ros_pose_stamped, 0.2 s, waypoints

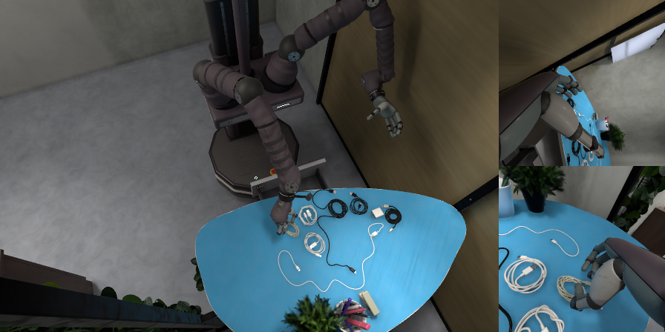R 719 -63 789, 29 18 -94, 53 -85 0, 14, tips 15 21 122, 15 64 123, 7 35 80, -9 32 70, -22 32 63. L 495 430 971, 73 -68 8, -67 -69 27, 114, tips 15 24 137, 21 -109 141, 4 -109 141, -13 -110 136, -28 -111 118. Camera 1048 -274 2103, -45 10 -89, 32 95 -6
right_pose: {position: {x: 0.7187, y: -0.0626, z: 0.7888}, orientation: {x: -0.946, y: -0.273, z: -0.167, w: 0.048}}
right_gripper: {position: 0.0135}
right_thumb: {thumb_x: 0.0152, thumb_y: 0.0206, thumb_z: 0.1216}
right_index: {index_x: 0.0155, index_y: 0.0636, index_z: 0.1228}
right_middle: {middle_x: 0.0067, middle_y: 0.0347, middle_z: 0.0802}
right_ring: {ring_x: -0.0091, ring_y: 0.0323, ring_z: 0.0702}
right_little: {little_x: -0.0222, little_y: 0.0322, little_z: 0.0625}
left_pose: {position: {x: 0.4947, y: 0.4305, z: 0.9708}, orientation: {x: 0.660, y: -0.161, z: 0.639, w: 0.360}}
left_gripper: {position: 0.1142}
left_thumb: {thumb_x: 0.0150, thumb_y: 0.0244, thumb_z: 0.1374}
left_index: {index_x: 0.0211, index_y: -0.1093, index_z: 0.1406}
left_middle: {middle_x: 0.0040, middle_y: -0.1093, middle_z: 0.1405}
left_ring: {ring_x: -0.0126, ring_y: -0.1100, ring_z: 0.1359}
left_little: {little_x: -0.0280, little_y: -0.1111, little_z: 0.1181}

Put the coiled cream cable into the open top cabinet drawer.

right_pose: {position: {x: 0.7334, y: -0.0641, z: 0.7574}, orientation: {x: -0.946, y: -0.274, z: -0.167, w: 0.049}}
right_gripper: {position: 0.0130}
right_index: {index_x: 0.0154, index_y: 0.0631, index_z: 0.1232}
right_middle: {middle_x: 0.0067, middle_y: 0.0348, middle_z: 0.0805}
right_ring: {ring_x: -0.0091, ring_y: 0.0322, ring_z: 0.0705}
right_little: {little_x: -0.0222, little_y: 0.0322, little_z: 0.0626}
left_pose: {position: {x: 0.4950, y: 0.4303, z: 0.9708}, orientation: {x: 0.660, y: -0.162, z: 0.640, w: 0.360}}
